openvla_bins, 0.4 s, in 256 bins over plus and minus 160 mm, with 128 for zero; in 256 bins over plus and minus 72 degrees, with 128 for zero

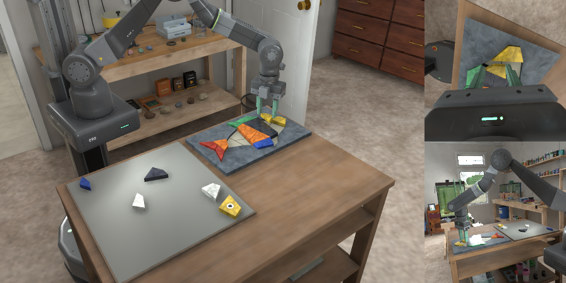R 195 -104 1326, 3 82 57, 86 27 -43, 46. Base. Camera 719, -3 -83 -56

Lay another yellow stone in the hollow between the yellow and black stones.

127 128 130 128 128 128 85 128 128 128
